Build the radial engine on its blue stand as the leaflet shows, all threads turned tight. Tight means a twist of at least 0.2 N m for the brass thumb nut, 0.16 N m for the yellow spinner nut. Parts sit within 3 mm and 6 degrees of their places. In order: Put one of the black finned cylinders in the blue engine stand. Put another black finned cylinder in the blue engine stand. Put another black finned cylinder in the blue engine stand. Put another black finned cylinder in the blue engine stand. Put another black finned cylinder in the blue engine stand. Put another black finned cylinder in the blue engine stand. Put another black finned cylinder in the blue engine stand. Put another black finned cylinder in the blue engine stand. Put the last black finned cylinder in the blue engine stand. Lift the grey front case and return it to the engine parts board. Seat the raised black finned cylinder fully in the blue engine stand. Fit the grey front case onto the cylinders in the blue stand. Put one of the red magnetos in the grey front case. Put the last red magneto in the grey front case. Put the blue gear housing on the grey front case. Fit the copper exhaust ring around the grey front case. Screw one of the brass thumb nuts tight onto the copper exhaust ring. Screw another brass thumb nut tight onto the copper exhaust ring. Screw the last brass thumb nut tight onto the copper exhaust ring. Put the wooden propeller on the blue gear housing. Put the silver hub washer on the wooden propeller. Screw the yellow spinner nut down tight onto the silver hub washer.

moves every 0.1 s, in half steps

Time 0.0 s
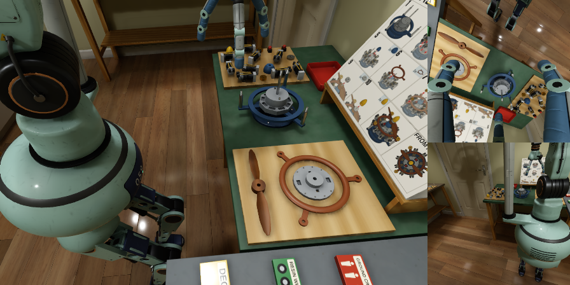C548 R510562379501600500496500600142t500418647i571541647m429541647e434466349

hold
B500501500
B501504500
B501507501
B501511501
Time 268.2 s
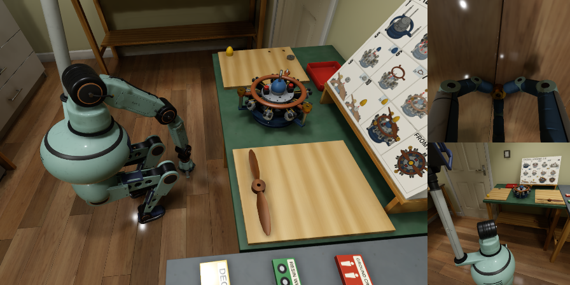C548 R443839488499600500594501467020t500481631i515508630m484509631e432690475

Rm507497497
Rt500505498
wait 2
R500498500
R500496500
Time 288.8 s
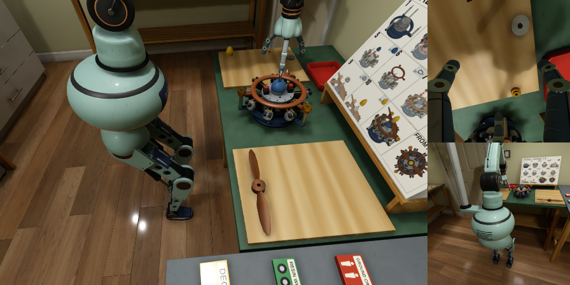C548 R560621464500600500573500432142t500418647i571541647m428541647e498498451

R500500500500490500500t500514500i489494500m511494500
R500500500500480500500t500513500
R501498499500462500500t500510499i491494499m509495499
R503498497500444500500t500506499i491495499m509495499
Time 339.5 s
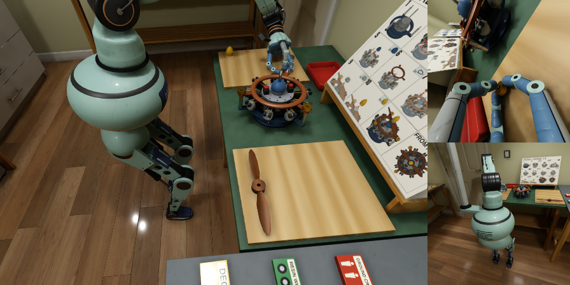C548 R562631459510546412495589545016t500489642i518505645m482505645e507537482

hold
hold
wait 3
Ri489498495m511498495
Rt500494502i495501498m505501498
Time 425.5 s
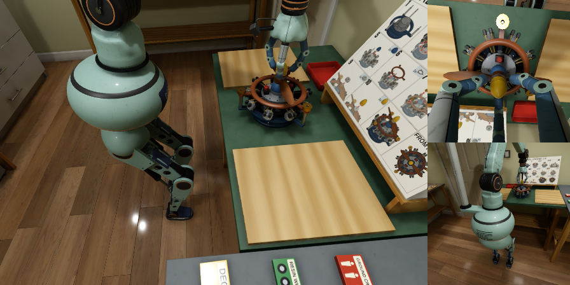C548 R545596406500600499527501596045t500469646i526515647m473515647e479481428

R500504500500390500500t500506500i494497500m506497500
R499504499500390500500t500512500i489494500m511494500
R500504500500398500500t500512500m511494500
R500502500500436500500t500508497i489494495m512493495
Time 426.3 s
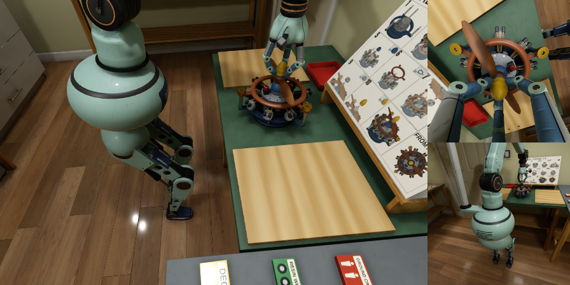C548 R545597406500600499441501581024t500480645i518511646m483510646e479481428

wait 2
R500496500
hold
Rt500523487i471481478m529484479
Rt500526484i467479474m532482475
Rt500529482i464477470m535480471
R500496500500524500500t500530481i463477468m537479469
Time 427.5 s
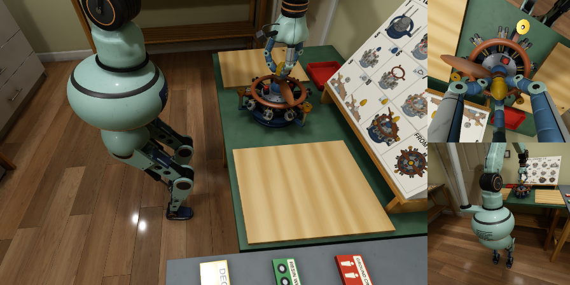C548 R545597406500600499512501599024t500480645i519509646m484511646e479481427

R499496501499610499500
R499496501499610499500
R499496501500612500500
R499496501500612500500
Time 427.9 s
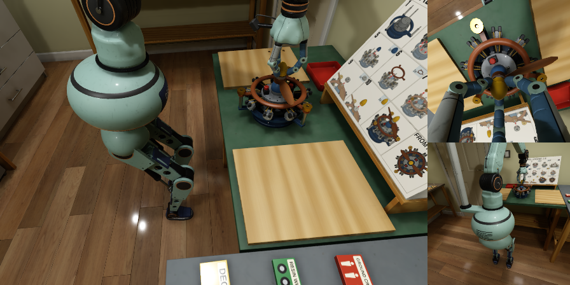C548 R545597406500600499582501557024t500480645i518509646m484511646e479481427

R500496503500610500500i462479468m535478470
R500496503499610499500
R500496503499610499500
R500496503500610500500
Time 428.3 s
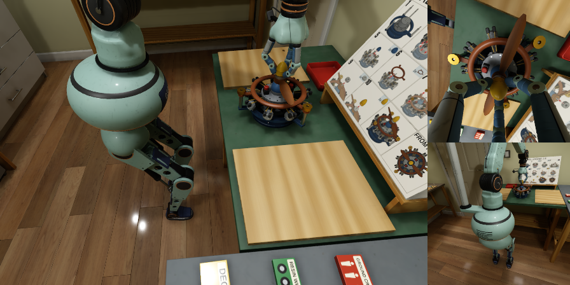C548 R545597406500600499599500488024t500480645i518510646m484510646e479481427

R501496501500610500500
R501496501499610499500
R501496501499608499500
R501496501499610499500
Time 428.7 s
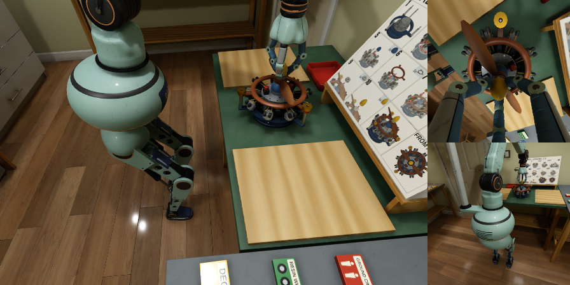C548 R545598406500600499550499413024t500480645i518510646m484510646e479481427

R501496501499610499500
R501496501499612499500
R501496501500610500500
R501496501500610500500
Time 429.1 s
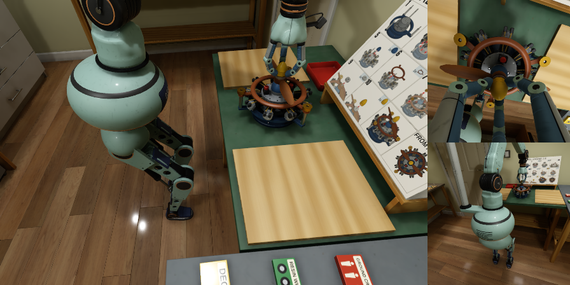C548 R545598406500600500469500405024t500480645i518510646m484510646e479481427

R503496500499610499500m535477470
R503496500499612499500
R501496501499610499500
R503496500499610499500
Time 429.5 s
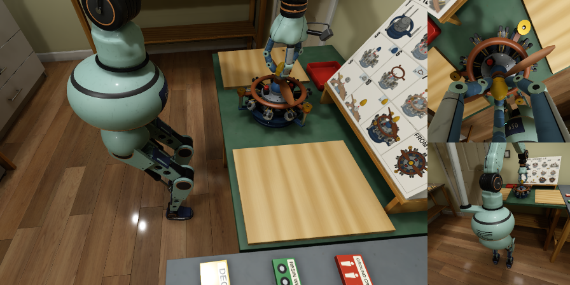C548 R545598406500600499409500459024t500480645i518510646m483510646e479481428

R503496500500612500500
R500496500500586500500t500516492i478487487m520487488
R500494500500540500500t500499500i499500500m501500500
R500492500500486500500t500498500i502501500m498501500
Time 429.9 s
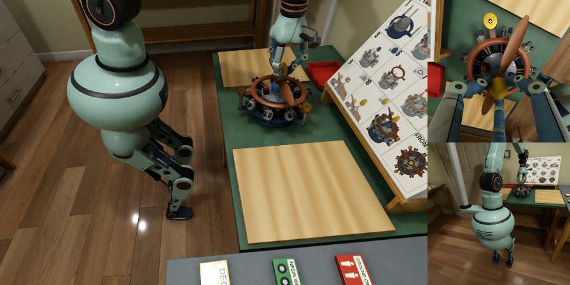C548 R545597406500600499400500505027t500479646i519511647m482511647e479481427

R501492499500432500500t500496500i503502500m497502500
R500494500500400500500t500492500i506503499m493504499
R500498500500390500500t500491501i507504500m492505500
R500500500500390500500t500495501i505503500m494503500
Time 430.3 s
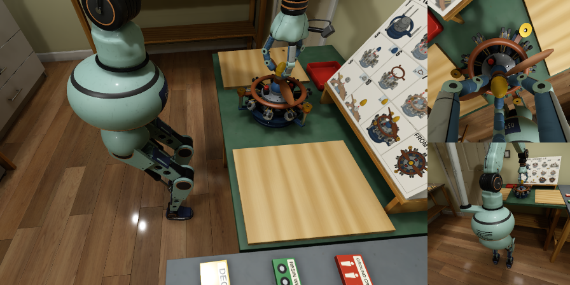C548 R545596406501600499423500437043t500470646i525515646m475515646e478481428

R500500500501390501500
R500500500501390501500
R500500500500390500500
R500500500500388500500
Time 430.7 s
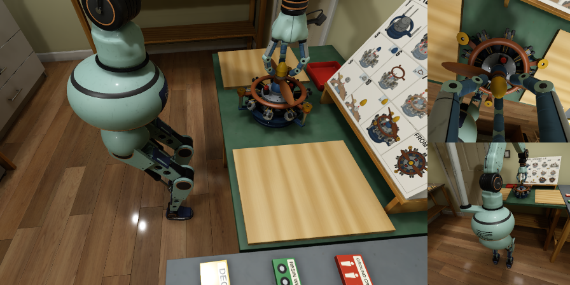C548 R545596406501600499495499400045t500470647i527515646m473516646e478481428

R500500500501390501500
R500500500501390501500
R500500500500390500500
R500500500500388500500
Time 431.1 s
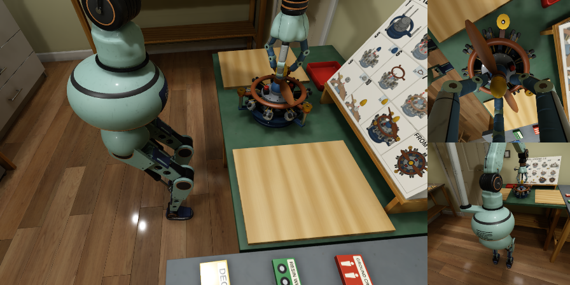C548 R545596406501600499571499430045t500470647i527515646m473516646e478481428

R500500500501388501500
R500500500501392501500
R500500500500390500500
R500500500500390500500
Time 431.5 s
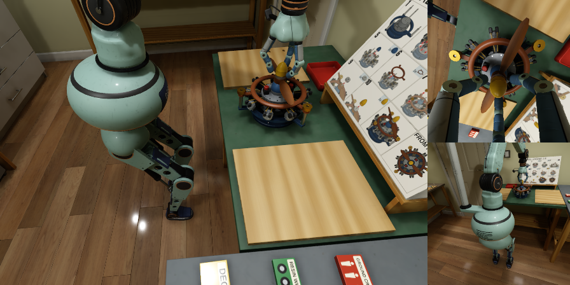C548 R545596406500600499600500506045t500470647i527515646m473516646e478481428

R500500500501390501500
R500500500501390501500
R500500500500390500500
R500500500500390500500
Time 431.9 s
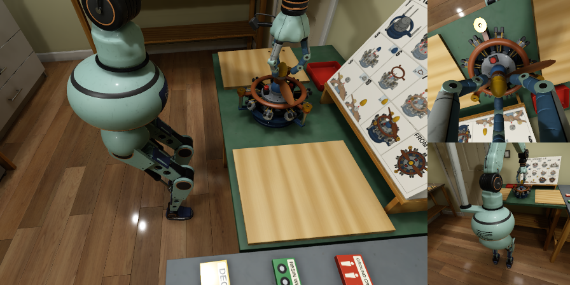C548 R545596406500600499563500578045t500470647i527515646m473516646e478481428

R500500500500388500500
R500500500500390500500
R500502500500390500500
R500504500501390501500t500512500i490494500m510494500
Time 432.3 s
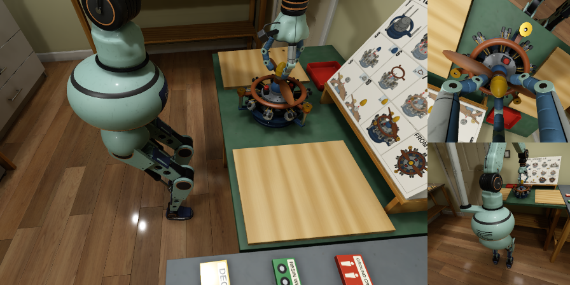C548 R545596406500600499494501600045t500470647i527515646m473516646e478481428

R500506500501390501500
R500504500500416500500i490494500m510494500
R500502500500460500500t500507497i491495496m509495496
R500500500500490500500t500519489i478486485m523487485
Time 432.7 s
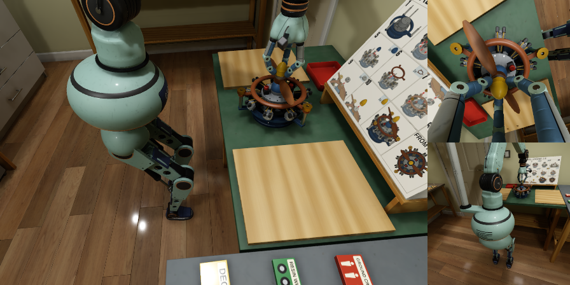C548 R545597406500600499440501580027t500479647i519511647m481511647e479481427

R500502500t500529480i466479471m534480471
Rt500525485i471482478m529484478
R500498500500522500500t500521488i475484482m526485482
R500498500499564499500i475484483
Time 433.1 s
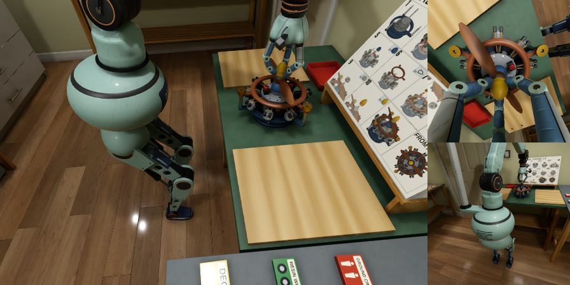C548 R545597406500600499450501587024t500480645i518510645m483511645e479481427

R500498500499594499500m525485483
R499498501500604500500t500523487i472484480m526483481
R500498500500604500500t500526485i468483476m529481477
R500498500500602500500t500529482i465481472m532480473
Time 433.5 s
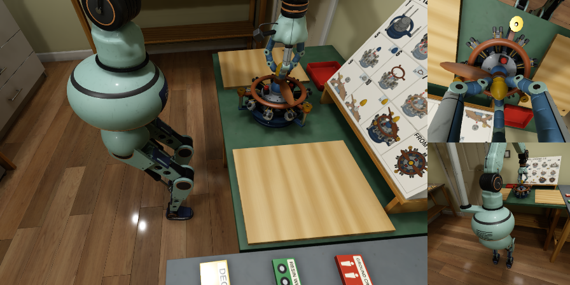C548 R545598406500600499525501597024t500480645i518510645m483510645e479481427

R499498501500604500500t500530481i464480470m534479471
R500498500500604500500
R501498501499604499500i465480471
R501498501499602499500
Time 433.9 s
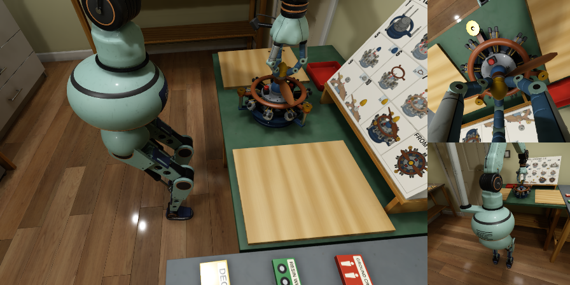C548 R545598406500600499580500560024t500480645i518510645m483510645e479481427

R501498501500604500500
R501498501500604500500
R501498501499604499500
R501498501499604499500
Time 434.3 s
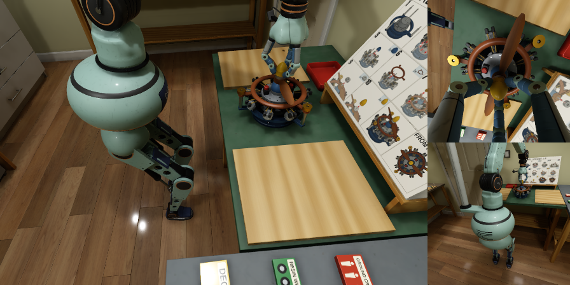C548 R545598406500600499599500486024t500480645i518509645m483510645e479481427

R501498501500590500500
R501498501500568500500
R501498501499552499500m533478471
R501498501499544499500
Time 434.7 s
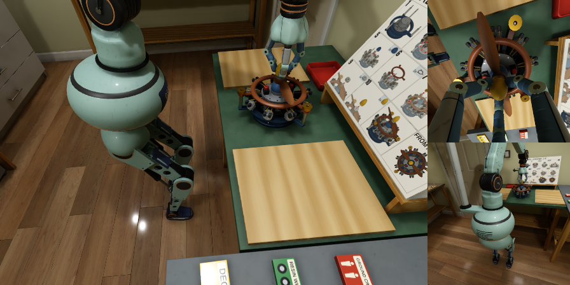C548 R545598406500600499574499433024t500480645i518510645m483510645e479481427

R501498501500544500500
R501498501500544500500
R501498501500544500500
R501498501500544500500
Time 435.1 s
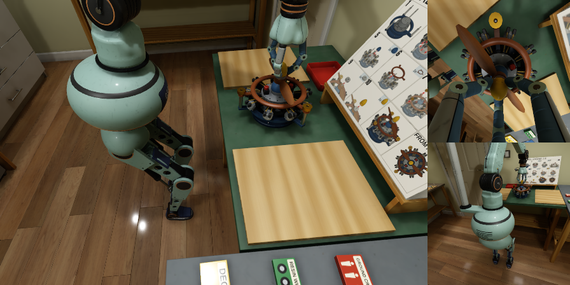C548 R545598406500600500551500414024t500480645i518510645m483510645e479481427

R501498501499544499500
R501498501499544499500
R501498501500546500500
R503498500500546500500
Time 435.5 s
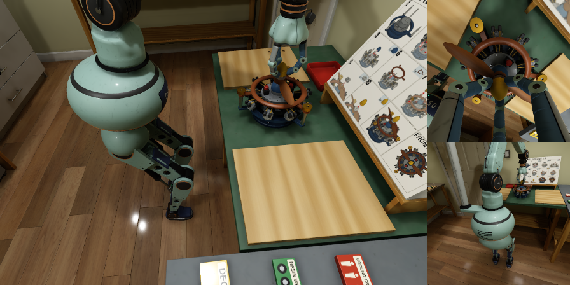C548 R545598406500600499520499402024t500481645i519508645m484511645e479481427

R503498500500538500500
R503498500499526499500i463483471m531475472
R503498500499518499500
R500500500500494500500i461485471m529473472
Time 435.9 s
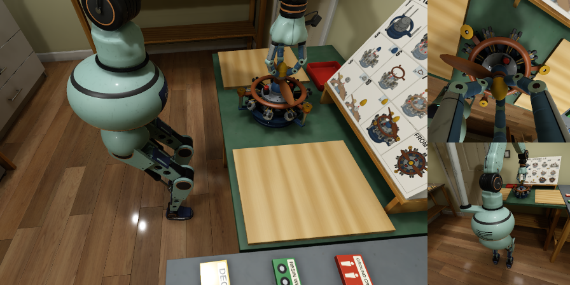C548 R545598406500600499500499400024t500480645i520507645m485513645e479481427

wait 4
Rt500518491i476490487m519485487
Rt500502499i497499499m502498499
Rt500498500i501501500m498501500
Rt500496500i503502500m497501500
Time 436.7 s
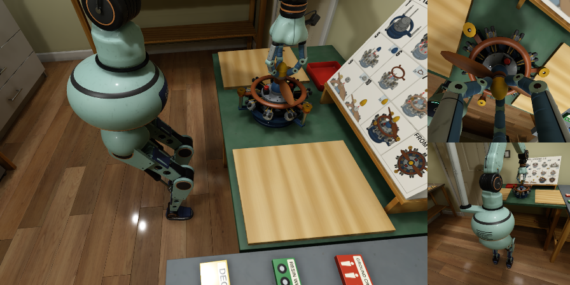C548 R545598406500600499505499400027t500479646i521509646m483513645e479481427

Rt500493500i505504500m493503500
Rt500492501i505506501m491503501
Rm493502501
hold
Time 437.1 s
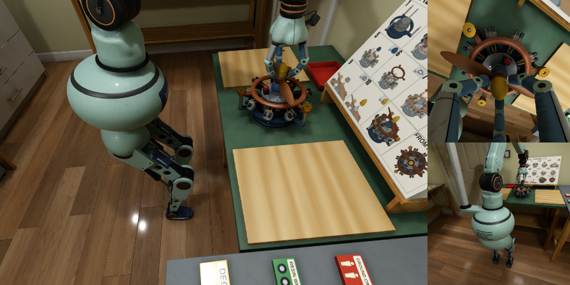C548 R545598406500600499504499400041t500471646i525513646m477515646e479481427

hold
R500498500
hold
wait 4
R500502500
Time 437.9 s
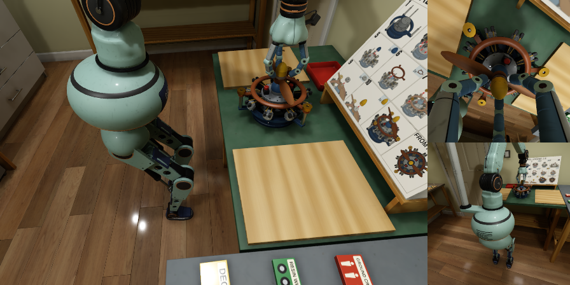C548 R545598406500600499504499400044t500470646i526515646m474516646e479481427

hold
hold
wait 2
R500498500t500506500i495498500m504497500
Rt500512500i490495500m509494500
